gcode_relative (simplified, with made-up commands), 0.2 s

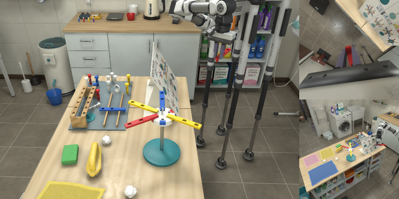R 555 384 1208, 1 0 -100, 42 -91 0, 17. Base. Camera 1370 1235 1741, -38 -73 -57, -88 47 -1

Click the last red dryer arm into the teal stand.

G91 G1 X0.0 Y0.0 Z0.0 A0.0 B0.0 C0.0 S0.0
M100 (base) 2.1 6.8 -0.4
